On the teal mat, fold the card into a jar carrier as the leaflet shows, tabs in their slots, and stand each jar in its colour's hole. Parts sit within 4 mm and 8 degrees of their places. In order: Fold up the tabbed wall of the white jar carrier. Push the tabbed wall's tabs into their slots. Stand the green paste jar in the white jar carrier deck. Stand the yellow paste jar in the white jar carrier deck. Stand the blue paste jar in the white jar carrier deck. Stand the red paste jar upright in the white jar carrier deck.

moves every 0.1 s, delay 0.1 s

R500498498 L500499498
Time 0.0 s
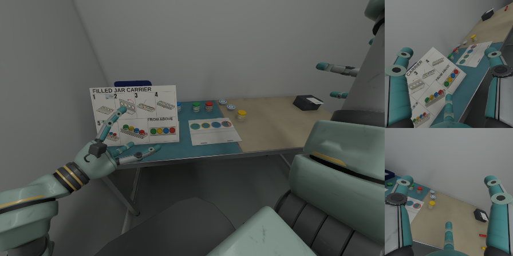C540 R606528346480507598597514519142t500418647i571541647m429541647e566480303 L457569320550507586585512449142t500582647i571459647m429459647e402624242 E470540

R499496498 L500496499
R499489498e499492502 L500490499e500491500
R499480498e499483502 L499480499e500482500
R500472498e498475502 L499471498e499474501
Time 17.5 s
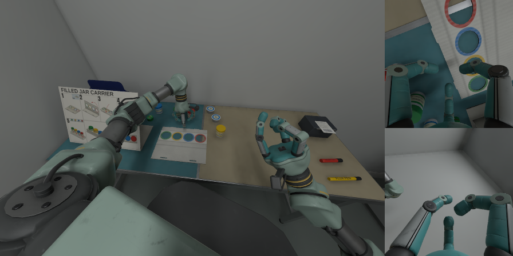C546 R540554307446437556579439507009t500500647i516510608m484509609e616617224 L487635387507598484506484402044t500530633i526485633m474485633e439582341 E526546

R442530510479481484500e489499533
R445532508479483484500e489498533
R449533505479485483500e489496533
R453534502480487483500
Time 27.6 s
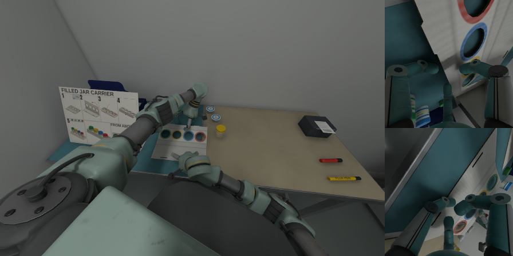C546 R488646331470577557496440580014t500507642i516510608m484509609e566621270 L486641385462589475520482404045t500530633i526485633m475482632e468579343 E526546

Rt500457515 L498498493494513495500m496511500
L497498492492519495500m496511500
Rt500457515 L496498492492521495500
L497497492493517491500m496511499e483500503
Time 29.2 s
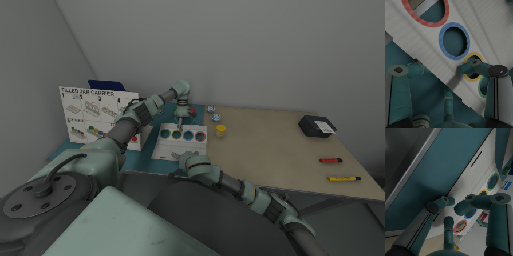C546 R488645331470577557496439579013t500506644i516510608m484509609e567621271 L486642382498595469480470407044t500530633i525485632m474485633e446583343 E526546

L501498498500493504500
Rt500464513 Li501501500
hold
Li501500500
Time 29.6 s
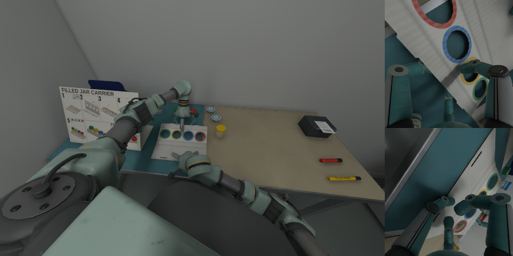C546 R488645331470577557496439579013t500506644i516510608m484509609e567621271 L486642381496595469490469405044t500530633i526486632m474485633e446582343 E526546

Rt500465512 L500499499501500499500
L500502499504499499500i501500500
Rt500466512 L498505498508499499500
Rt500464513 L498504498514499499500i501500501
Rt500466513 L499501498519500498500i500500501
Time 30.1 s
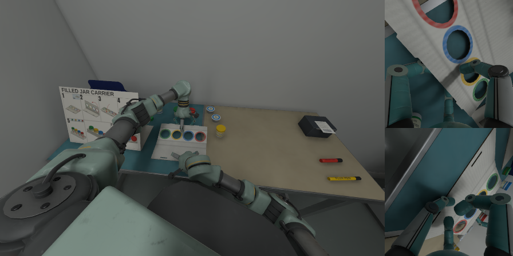C546 R488645331470577557496440580013t500506643i516510608m484509609e567621271 L486643381498596473491473404044t500530633i526486632m474485633e443583342 E526546

Rt500465513 L499497498522500498500m499501500
L500496498523500497500
R501514499 L500497499523500497500i499501499
L500498499523500497500t500501502i500501500m501503499
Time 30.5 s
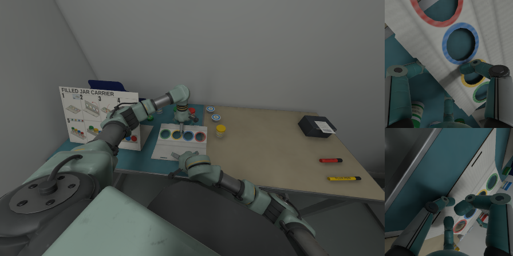C546 R488645332470577557496440580013t500506643i516510608m484509609e567621271 L486643382499600497490497401046t500530631i527484634m474483633e432586339 E526546

Rt500464513 L500498499523500498500t500497501i495504497m506505496e477513487
L499498499524500498500t500493500i489508494m512509493
R502514499 L499498498523500498500t500489499i484511490m516512489
Rt500463514 L499498497521500498500i486510491m513510492
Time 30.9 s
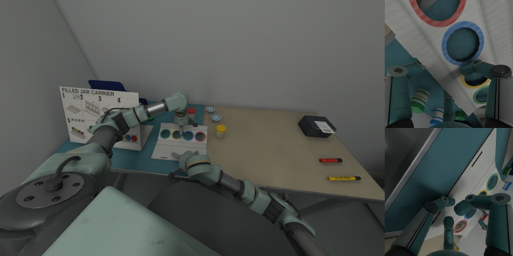C546 R488645332470577557496440580013t500506643i516510608m484509609e567621271 L486641382502597523490523403044t500530628i526483634m475483633e423589336 E526546

Rt500462514 L500499495517500498500t500497503i493506495m506506496
L500500493513500499500t500503505i499503498m501503499
Rt500461514 L500502491509500499500t500504505i501502499m499502499
L500504490506500499500t500506505i502501499m498501499
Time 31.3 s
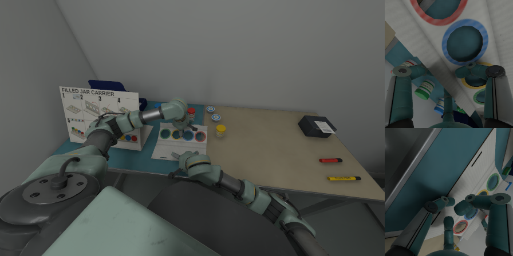C546 R488645332470577557496440580013t500506643i516510608m484509609e567621271 L486639382504591541491542409031t500522626i520486631m480486631e418591332 E526546

L500507489502500500500t500507506i502502500m498502500
Rt500460514 L500511487499500500500t500508506i503502500m497502500
L500513486496500501500m497503500
L499515485494500501500t500508506m497504500
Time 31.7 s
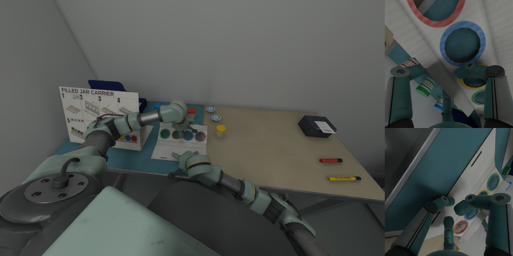C546 R488645331470577557496439580013t500505643i516510608m484509609e567621271 L485639380505589545492545411034t500520626i521483632m479482632e417592331 E526546

L499513484t500508505i503506500m497506500
L499510483
R501515499t500460513 L499508482t500502503i501509499m502512499
R501514499 L499507482t500500502
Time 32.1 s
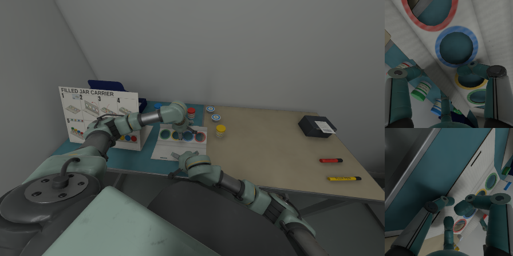C546 R488645331470577557496439579012t500505644i516510608m484509609e567621270 L485641377504592540492540409045t500526630i523476634m478476633e416592331 E526546

L500507484t500498501i498512498m504514498
L501507486498501500500t500501500i499512497m499512497
Lt500505501i501506498m497506498
Li501507498m497507498
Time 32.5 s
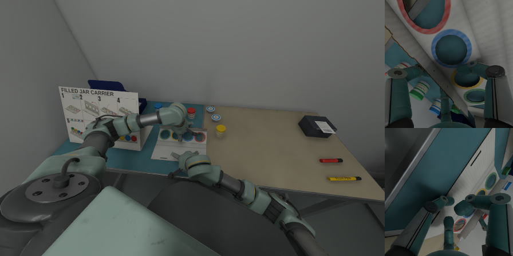C546 R488645331470577557496440580012t500504644i516510608m484509609e566621270 L485642375504591541492541409045t500525632i523476634m479476634e416592330 E526546

Rt500460513 Li502509498m497509498
L501504493i502511498m497511498
L501499499498500501500i502512498m497512498
L502492504497500501500t500503501i503514498m497514498
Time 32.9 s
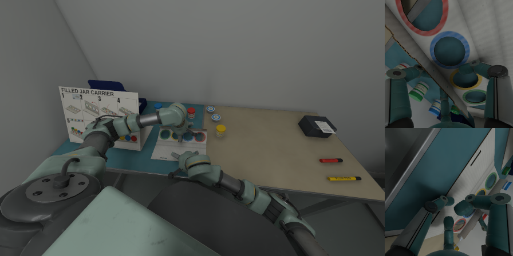C546 R488645331470577557496440580012t500504644i516510608m484509609e566621271 L485642375504592540492540409049t500529632i523474633m477474633e415592330 E526546

L501484505497500501500t500502501i503514498m497514498
Rt500459513 L501479501497500501500i503512498m497512498
L500477495497500500500t500499500i505512499m495512499
L500477491496500500500i505510499m495510499
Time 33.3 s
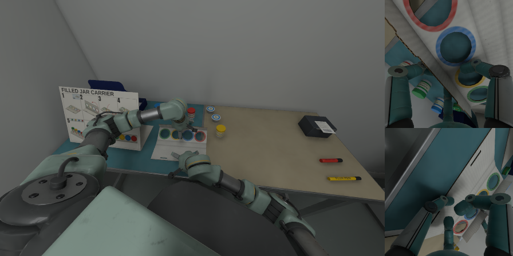C546 R488645331470577557496439579012t500504644i516510608m484509609e566621271 L485637377503593537492537408043t500531633i524485631m476485631e417589332 E526546

L499477486494500501500i504507499m496508499
L499478482492500501500i503506499m497506499
Rt500459513 L498478477490500502500i503505500
L498478473487500502500i503503500m498504500
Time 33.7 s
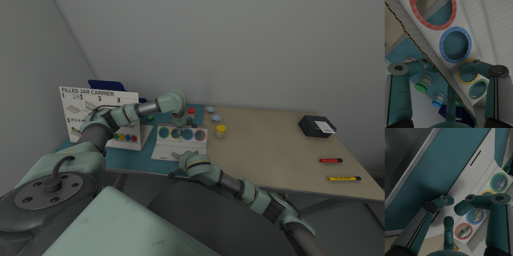C546 R488645332470577557496439579011t500504644i516510608m484509609e567621271 L485629374503595532492532406044t500530633i528491631m472491631e417583335 E526546

L498479469484501502500i502502501m499503501
L498481467482500502500i501501501m499502501
L497484465482500502500i501500501m500501501
L497486464482500502500i500500501m501500500
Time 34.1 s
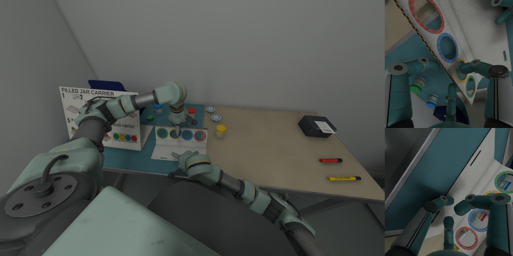C546 R488645332470577557496439579011t500504644i516510608m484509609e567621271 L484621364502599516491516402045t500530633i529491632m471491632e416575337 E526546

L496490464483500502500i500499500m501500500
R502515499 L497493465484500502500i499499500m501499500e499493501
L497497468487500501500i499499500m501499500
L498499471489500501500i498499500m502499500
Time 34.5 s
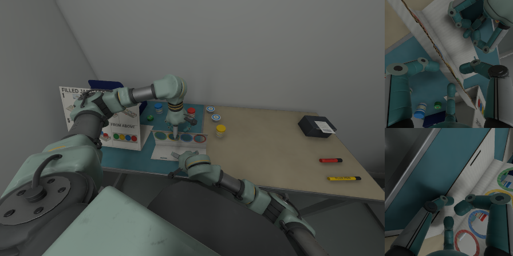C546 R488645332470577557496439579011t500504644i516510608m484509609e567621271 L483618351500600496491496400046t500530633i529489633m471489633e415570338 E526546

L498501476491500501500i498498500m502498500
L499502481493500501500i497498500m502498500
L499502489i497497500m502498500
L500501495498500500500
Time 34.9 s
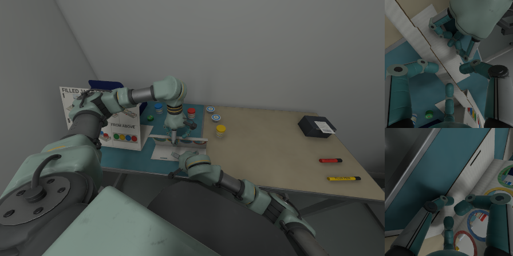C546 R488645332470577557496439579011t500504644i516510608m484509609e567621271 L482618342499599485491485402045t500530633i527486633m473486633e415569338 E526546

hold
Lm501500500
hold
L500501500
L499503499
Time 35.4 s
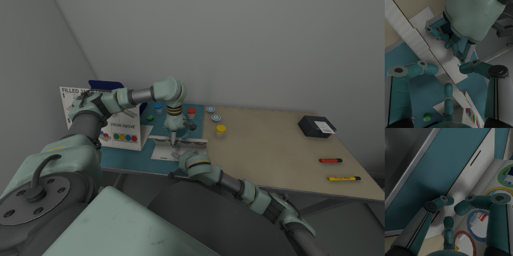C546 R488645332470577557496439579011t500504644i516510608m484509609e567621271 L482618340499599483491483402044t500530633i525484633m474484632e415570338 E526546

L499505497i500501500m500500499
L499506497i501501500m499500500
L499506497
L499507498
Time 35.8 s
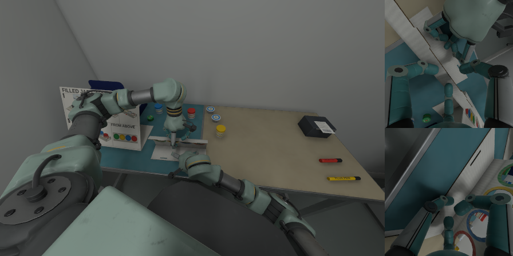C546 R488645332470577557496439579011t500504644i516510608m484509609e567621271 L482619340499598483491483402043t500530633i525485632m475485631e414570337 E526546

L499507498
L499507498i501498502m498498502
L499507499i502497503
L500507500m498497503
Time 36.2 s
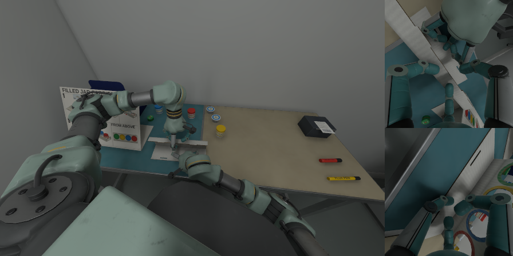C546 R488645332470577557496439579011t500504644i516510608m484509609e567621271 L482621339499599483491483402042t500530633i525487631m475487631e414571337 E526546

Lm498496504
Li502495504m497496504
Lm497495504
Li503494504m497494504
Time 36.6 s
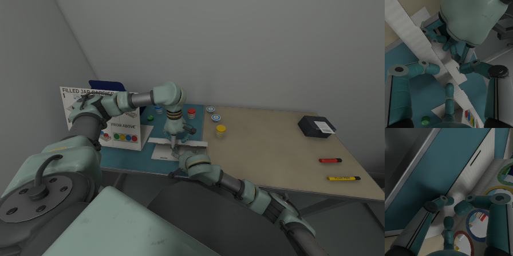C546 R488645332470577557496439579011t500504644i516510608m484509609e567621272 L482621338499599483491483402042t500530633i525488631m475487631e414572337 E526546

Li504493504m497494504
Lm497494505
Li504493504m497493505
L499505502i505492504m496493505
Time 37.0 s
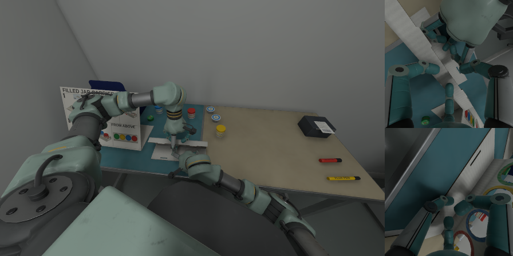C546 R488645332470577557496439579011t500504644i516510608m484509609e567621272 L482621338499599483491483402042t500530633i525487632m475487631e414572338 E526546

hold
L499507501m496493505
L499510501m495493505
L499512501i505492504
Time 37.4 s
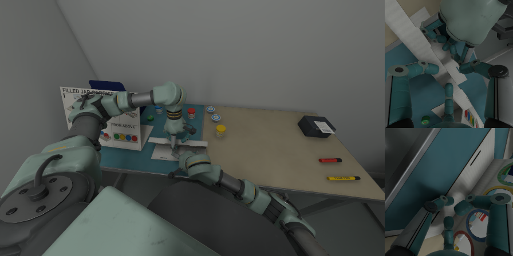C546 R488645332470577557496439579011t500504644i516510608m484509609e567621272 L482621338499599483491483402043t500530633i525486632m475486632e414572338 E526546

L499513501m495492505
L500513502i506492504m494492505
L500514503i506491504m494491505
L500514505
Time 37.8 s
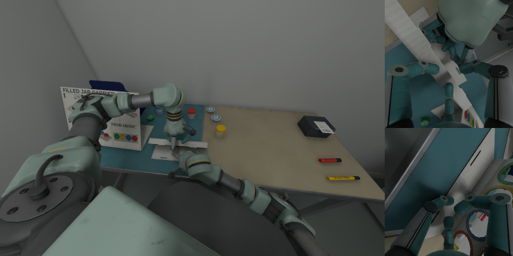C546 R488645333470576557496439579011t500504644i516510608m484509609e567621272 L482622338499599484491484402042t500530633i525486632m475487632e414572338 E526546

L500513505m494490505
Li507490505m493490505
L499507503
hold
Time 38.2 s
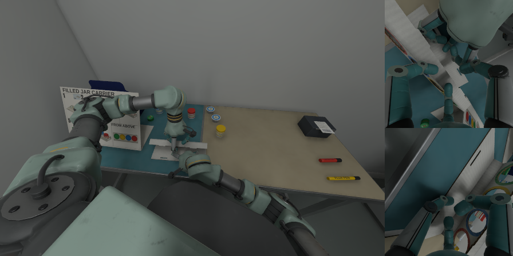C546 R488645332470577557496439579011t500504644i516510608m484509609e567621272 L482625338499599484491484402045t500530633i525483633m475484633e414574337 E526546

Li506495503m494494503
Li506496502m494495503
Lm494496503
Li505497502m494497503
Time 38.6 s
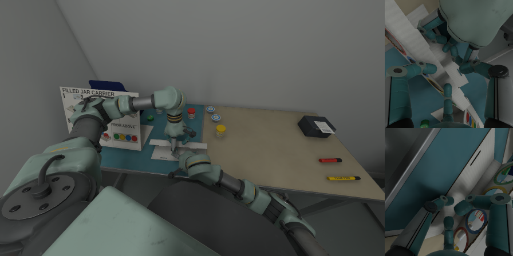C546 R488645332470577557496439579011t500504644i516510608m484509609e567621272 L482625338499599483491483402047t500530633i527482634m474482634e414574337 E526546

Li504498502m494497502
L500503502i504498501m495498502
Li503499501
hold
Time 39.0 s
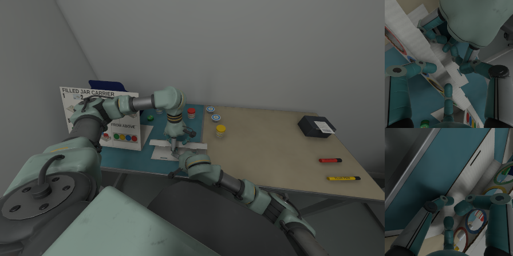C546 R488645332470577557496439579011t500504644i516510608m484509609e567621272 L482625338499599483491483402048t500530633i528483634m473483634e414574337 E526546

Li502499501m497497501
Li501499501m497497501
L499500503499500500500
L500497505498500500500i500499501m498497501
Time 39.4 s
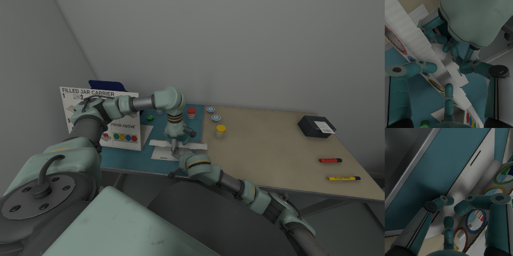C546 R488645332470577557496439579011t500504644i516510608m484509609e567621271 L482626338499599483491483402048t500530633i529484633m472484633e414574337 E526546

L500493509498505501500
L499491513497512501500i499499500m499497501
L499490515497522502500m499498501e513497507
L499491516498529502500i498499500m500498501e517498508
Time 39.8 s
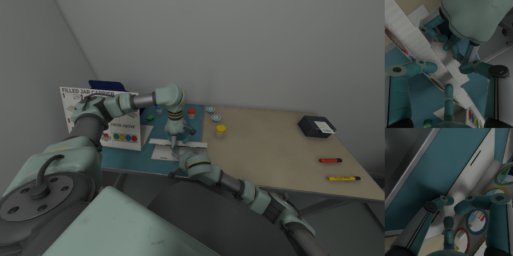C546 R488645332470577557496439579011t500504644i516510608m484509609e567621271 L482623340497598480486480403048t500530633i529484633m472484633e415573337 E526546

L500493515498535502500m500499500e518499508
L500494515497538501500m502502499e517494508
L501496511497531501500i499500500e514492507
L501498506498518501500i499501500
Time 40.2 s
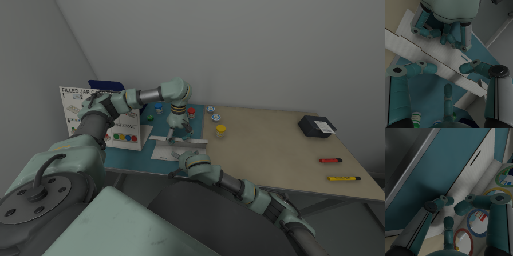C546 R488645332470577557496439579011t500504644i516510608m484509609e567621271 L481621345488597480451477416047t500530633i527483633m472483634e421571340 E526546

hold
hold
L500499500i499501500
hold
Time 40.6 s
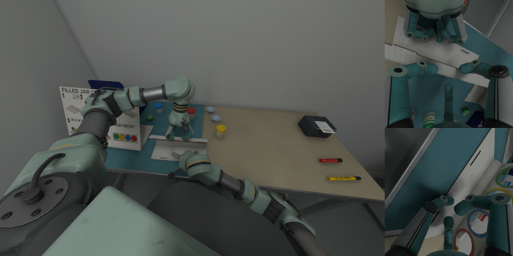C546 R488645332470577557496439579011t500504644i516510608m484509609e567621271 L481620347484597480438475426045t500530633i526484633m473484633e423570341 E526546

Li500501500
Li500501500
L497498501500501500500t500503503i507498506m495498505
L488490506499505500500t500508509i513495514m491495512e492488499
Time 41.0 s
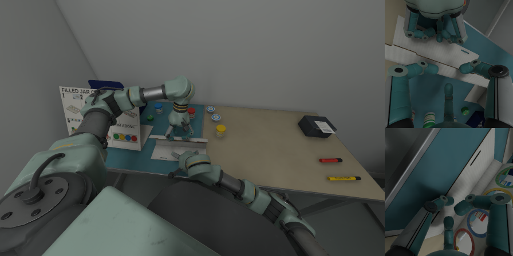C546 R488645332470577557496439579011t500504644i516510608m484509609e567621271 L481620347484597481438475425045t500530633i525485633m473484633e423569341 E526546

L480484511499510500500t500520513i525487515m483490512e488482498
L481487517497519499500t500525510i533481509m478487508e491482499
L489495519495528497500t500525504i532480500m480489502e499488501
L501503521493537494500t500516501i523485496m487493500e508500503
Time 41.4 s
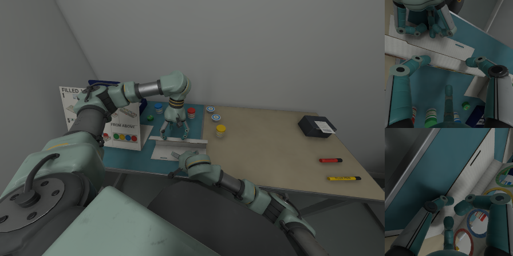C546 R488645332470577557496439579011t500504644i516510608m484509609e567621271 L476616350483597481430474433089t500550646i549474648m456474646e419565340 E526546

L510506521492544490500i513491496e513507504
L516508520492547486500i504497498e516515504
L520509517492548484500i499500499e516523502
L522508513493548483500i495503500e517523502
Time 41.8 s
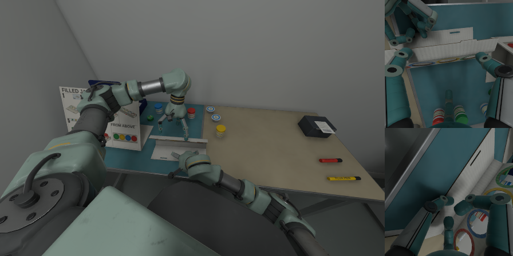C546 R488645332470577557496439579011t500504644i516510608m484509609e567621271 L478618358484597480405480477126t500565647i571459645m443468646e423566342 E526546

L524507510495548482500i493504501e516522501
L525504506496547482500i492505501e516522500
L523503503497542483500i491506501e514518500
L515501501499528489500i492506502e509514499
